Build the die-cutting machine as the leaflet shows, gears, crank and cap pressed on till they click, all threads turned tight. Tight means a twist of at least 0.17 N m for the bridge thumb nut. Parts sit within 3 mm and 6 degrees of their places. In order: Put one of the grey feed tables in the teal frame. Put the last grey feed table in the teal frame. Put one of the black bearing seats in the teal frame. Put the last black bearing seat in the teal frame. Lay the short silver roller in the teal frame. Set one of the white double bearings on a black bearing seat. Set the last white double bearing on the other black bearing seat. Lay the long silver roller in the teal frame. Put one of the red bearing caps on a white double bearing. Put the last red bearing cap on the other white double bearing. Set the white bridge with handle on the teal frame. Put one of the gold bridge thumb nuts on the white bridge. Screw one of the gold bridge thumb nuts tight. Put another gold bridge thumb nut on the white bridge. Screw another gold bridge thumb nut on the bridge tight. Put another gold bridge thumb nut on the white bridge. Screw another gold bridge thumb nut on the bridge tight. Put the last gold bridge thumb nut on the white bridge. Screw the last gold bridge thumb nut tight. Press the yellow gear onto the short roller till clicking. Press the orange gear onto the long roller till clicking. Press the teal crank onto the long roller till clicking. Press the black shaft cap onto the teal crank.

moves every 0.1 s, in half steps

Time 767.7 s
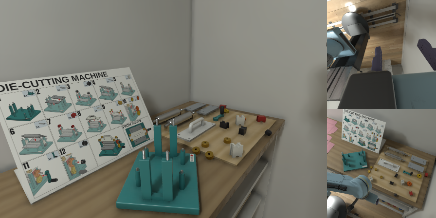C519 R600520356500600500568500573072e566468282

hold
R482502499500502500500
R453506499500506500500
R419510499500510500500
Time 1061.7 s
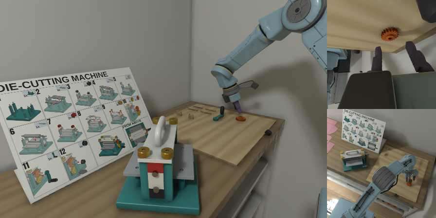C519 R582572444542591495512500599049e595482386

R507518499
R514534500501500499500
R517538500
R514532497
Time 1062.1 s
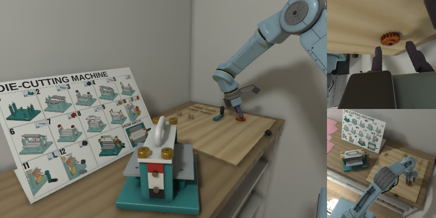C519 R584577444542591495512499599049e595484388

R511524500
R509518503
hold
R501502501
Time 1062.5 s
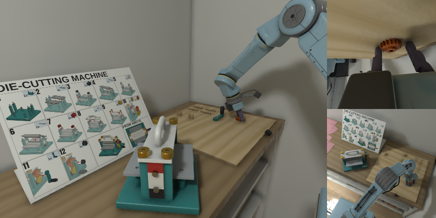C519 R586581444542591495512499599049e595485389

R500500500500500500482
hold
hold
hold
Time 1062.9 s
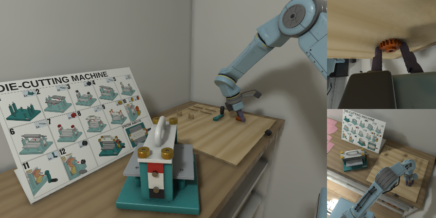C519 R586581444542591495512499599038e595485390

hold
hold
R500500500500500500492
hold
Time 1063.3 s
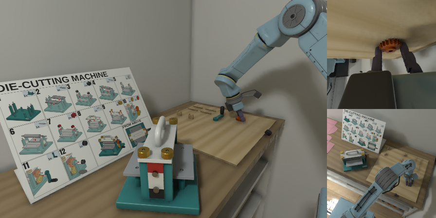C519 R586581444542591495512499599037e595485390

hold
hold
hold
R494480497497498503500
R486464492493494504500
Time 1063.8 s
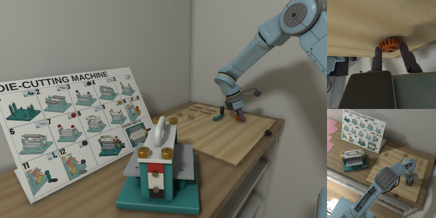C519 R585580444541591495511501599037e596485389

R466462478480484509500
R445472465466476514500
R432482458458472517500
R423486453455468520500
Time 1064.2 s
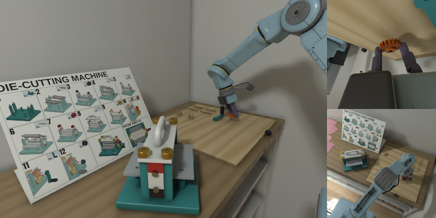C519 R573573435534591478490527596037e596484388

R420488453454466524500e496524524
R420488450454466527500
R422488451456468530500
R418488450458468534500
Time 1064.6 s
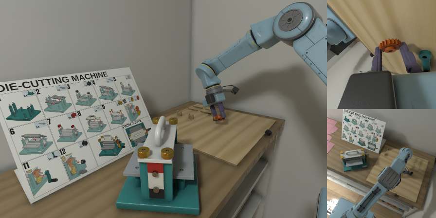C519 R557570426525587458463549579037e594489393

R419488451458470537500
R419488451459472539500
R419486451462474541500
R419484451465474544500
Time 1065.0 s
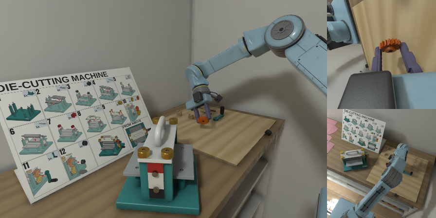C519 R540567415513577437433553551037e591497399

R419484451466476548500
R420486453466478548500
R420486453469480551500
R420486453472484551500
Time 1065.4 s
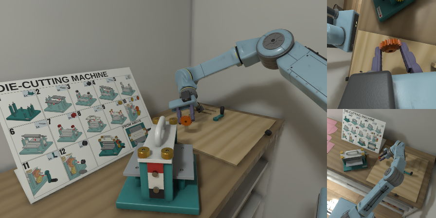C519 R520563403498560420407529523037e588506404

R422486451474486550500
R426490450475488548500
R444500451482492536500
R467508456490496521500
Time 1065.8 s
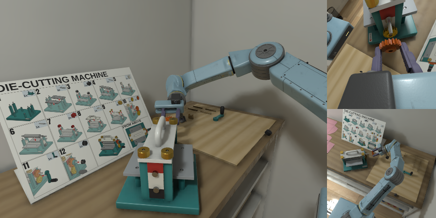C519 R506562392490545411401503512037e584514408

R486508475496498510500
R496502493
hold
hold
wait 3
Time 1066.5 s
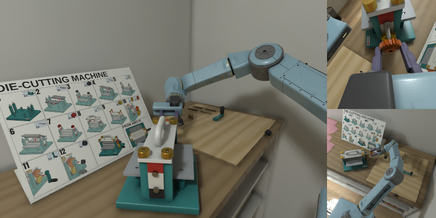C519 R505563390489543411401500512037e583515408

R500500497499500493500
R500498494497500483500
R499496493496500479500
R499496493497500483500
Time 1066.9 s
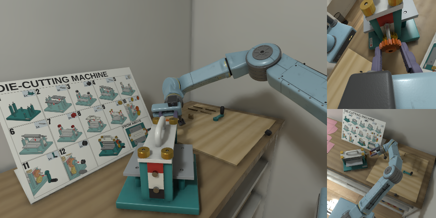C519 R505562389494542410401512512037e581515407

R499498493499500490500
R499500493499500496500
R500500494
R500500494
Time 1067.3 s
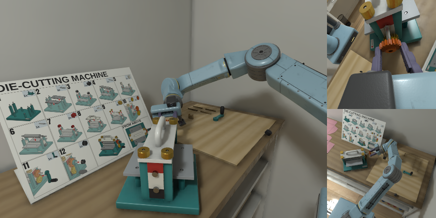C519 R505562387495542409402515512037e580515406

R500500494
R499500493
R499500493
R499500490
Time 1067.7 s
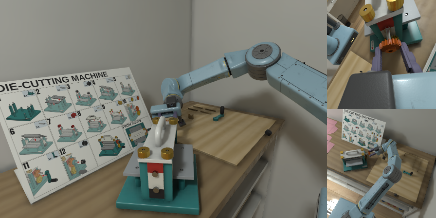C519 R505562386495542409402515512037e580514406

R499500490
R499500490
R499500490
R500500489
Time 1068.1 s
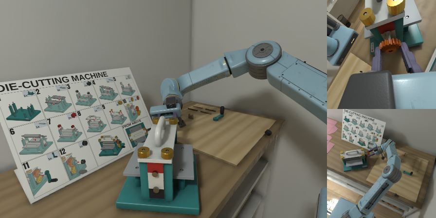C519 R504562384495542409402515512037e580514405

R500500489
R499500490
R497500489
R498500487
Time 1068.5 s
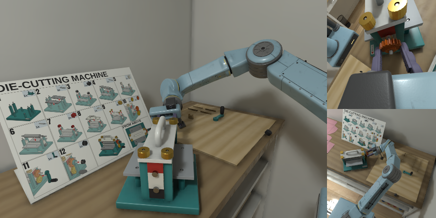C519 R504562381495542409402515512037e580513405

R500500489
R499500490
R499500490
R499500490
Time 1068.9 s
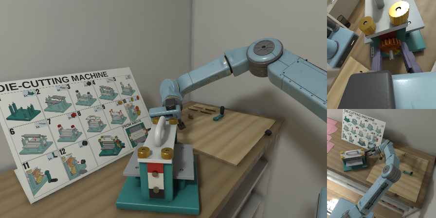C519 R504562379495542409402515512037e580512404

R499500490
R499500493
R500500494
R499500493
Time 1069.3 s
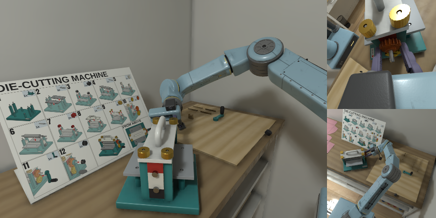C519 R504562378495542409402515512037e580511404

R500500492
R499500490
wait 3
R499500496
R500500497
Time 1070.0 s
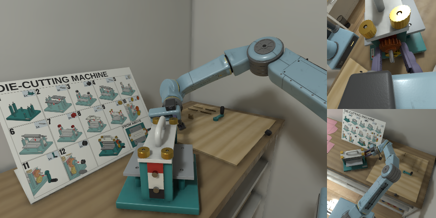C519 R504562378495542409402515512037e580511404

R500500500
hold
R500500503
R501500504
R500500506
hold
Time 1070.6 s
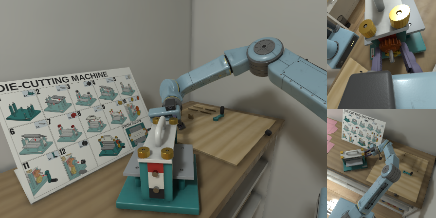C519 R504562378496542409402515512037e580511404

hold
R501500504
hold
R501500504500500500510
R501500504500500500508
hold
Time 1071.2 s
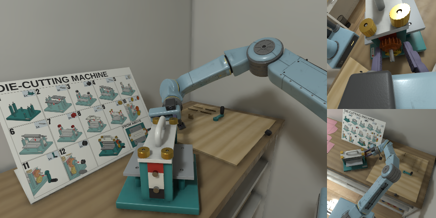C519 R504562379495542409402515512047e580511404

hold
hold
hold
R503498511
R506490525
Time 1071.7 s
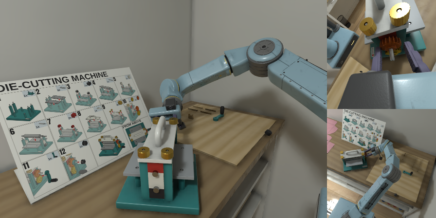C519 R504562379496542409402515512045e580512404

R509470534503500497500
R512454534508500494500
R523458539518500487500
R536476549528500480500
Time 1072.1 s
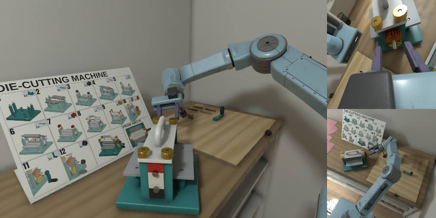C519 R507554388498549413403519513045e582508403

R547498558539498474500
R557514562549498470489
R558522563552500470500
R558524563554502471500
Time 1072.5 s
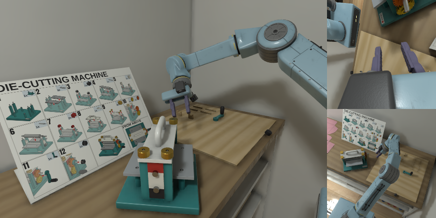C519 R519555401510574434408533523034e584499397

R560524565555502473500
R560522565556504474500
R560520565558506478500
R560520567559506480500
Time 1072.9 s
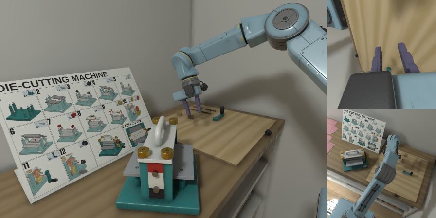C519 R532560415524592468416536541034e586490390

R559518566559506483500
R559518566559508485500
R559516566562508488500
R556518566562506491500
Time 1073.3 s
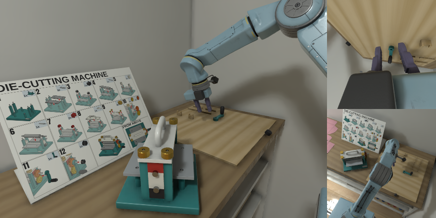C519 R545564430534594509423522560034e588482383

R554520562558504492500
R550524558551504497500
R536534541535502498500e501502504
R523538525520500500500
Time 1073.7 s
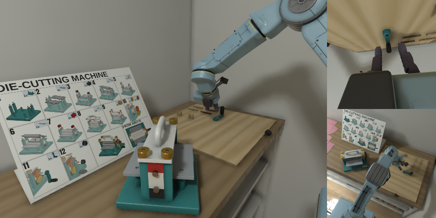C519 R554568441538584538426503567034e588480380

R511526511508500500500
hold
hold
hold
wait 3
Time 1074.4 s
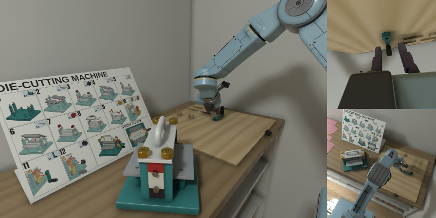C519 R556572443538582543426499567034e588481381

R507516510
R514532517499500499500
R516536518
R513528515
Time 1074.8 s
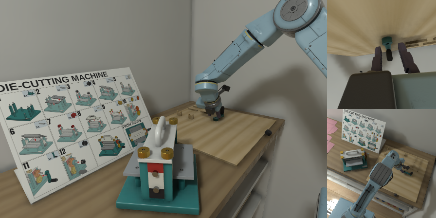C519 R558577446539582543426500567034e588484385

R510522513
R506516511
hold
R501502501
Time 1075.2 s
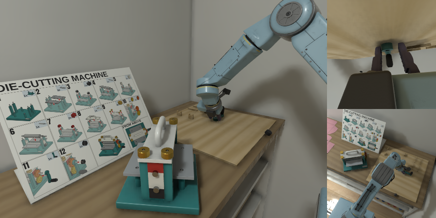C519 R560581449539582543426500567034e587486387

R500500500500500500482
hold
hold
hold
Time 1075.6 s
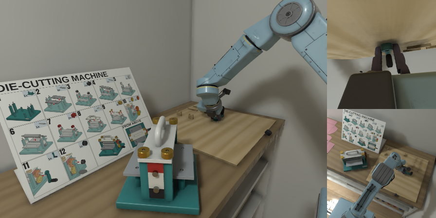C519 R560581449539582543426500567023e587486387

hold
hold
R500500500500500500490
hold
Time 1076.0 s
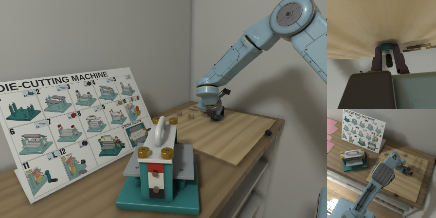C519 R560581449539582543426500567023e587486387

hold
hold
hold
R497476497497500500500
R493452493493498501500
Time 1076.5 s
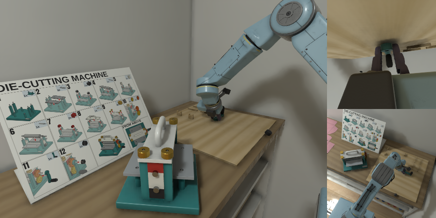C519 R560581449539582542426500567022e588485386

R480446480483496503500
R466454466470494504500
R449468452458492506500
R439478443449488509500
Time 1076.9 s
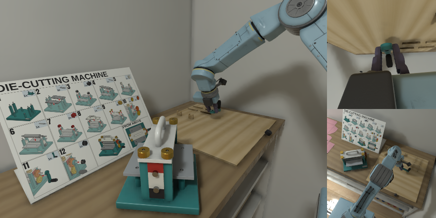C519 R553569441534590526423512563022e590482384

R432486435444486512500
R433486434442488513500e496530533
R430484434442488519500
R430484434444488520500
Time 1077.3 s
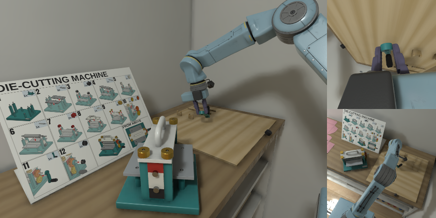C519 R538565427523597488415526545022e589488390

R430484434446486523500
R430484434446488526500
R432482435446490529500
R429480436448490530500
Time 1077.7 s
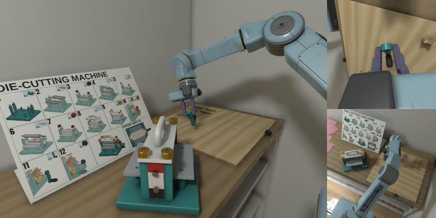C519 R522561412509587452406523526022e586496396

R430480437451490533500
R432482435452492534500
R442492440458496531500
R449506444465496524500
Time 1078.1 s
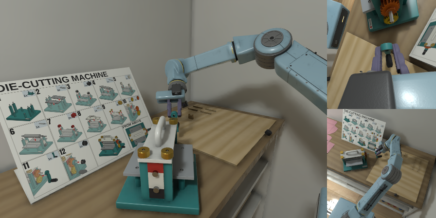C519 R508558398494566425401506514022e583506403

R469524455479498516500
R484534465490500507500
R496522482
hold
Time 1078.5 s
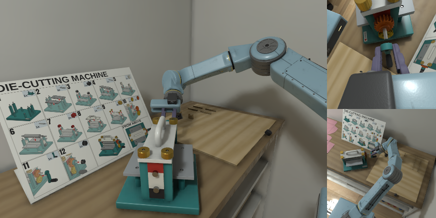C519 R503562391490557419401500512022e582511405

hold
hold
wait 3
R500500497
R499500493499500501500
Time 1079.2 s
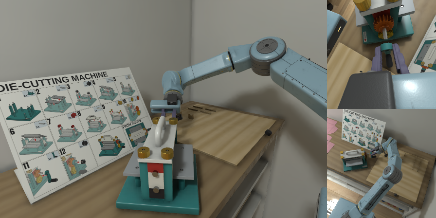C519 R503563390490557419401501512022e582511405

R497500492497500503500
R497500492
R499500490499500501500
R500498492
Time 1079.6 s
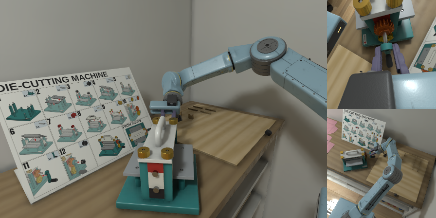C519 R503563388489556418401499512022e582511405

R500500494
R499500496
R499500496
R499500493
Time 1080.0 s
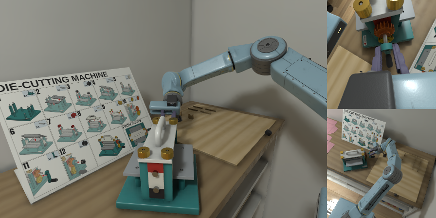C519 R503563387489556418401499512022e582510405

R500500492
R500500492
R499500493
R499500490
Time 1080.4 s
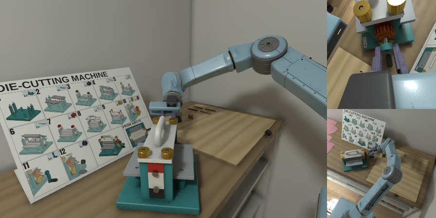C519 R503563385489556418401499512022e582510404

R498500487
R500500489
R499500490
R497500492
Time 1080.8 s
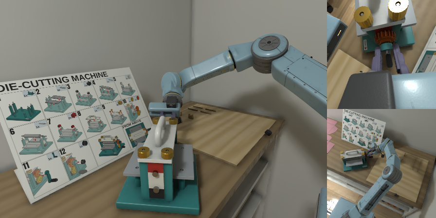C519 R502563383489556418401499512022e583509404

R497500492
R500500492
R500500492
R500500492
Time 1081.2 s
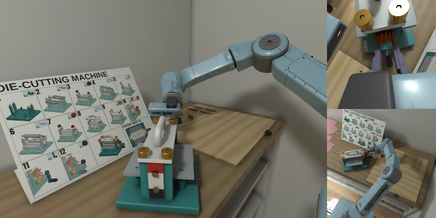C519 R502563382489556418401499512022e583508403

R499500490
hold
R497500489
hold
R499500499500500500500
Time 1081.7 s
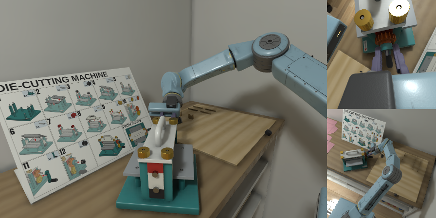C519 R502563382489557418401499513022e583508403

hold
hold
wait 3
R499500501497500500500
R500500503
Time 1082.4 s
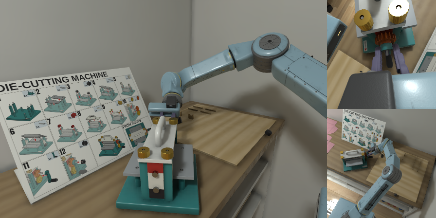C519 R502563382490556418401499512022e582508403

R500500506
R500500506
R500500506
R500500506
hold
hold
R500500500500500500500
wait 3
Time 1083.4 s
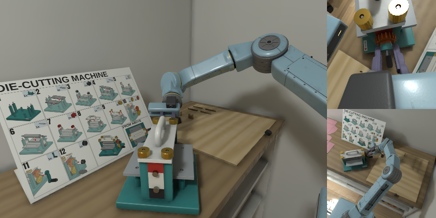C519 R502563382490556418401499512022e582508403

R500500500500500500510
R500500500500500500507
hold
hold
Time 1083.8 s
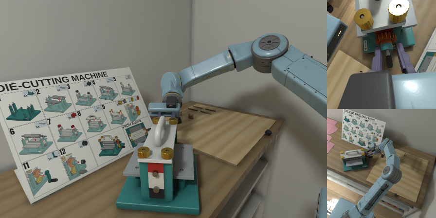C519 R502563382490556418401500512030e582508403

R499500501
hold
hold
R504496518
R509490537500502500500
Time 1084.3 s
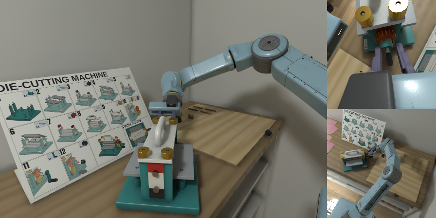C519 R503562385490556418401500512030e583509404

R514482542501504496500
R520476537504506490500
R537480531508512477500
R558490526512518465500
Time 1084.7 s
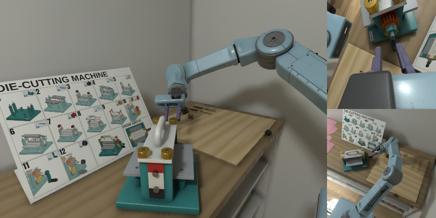C519 R508558392490560420402508518030e586505403

R572500521518524456500
R577508516521528453503
R579512516522530452500
R579512516522530452500
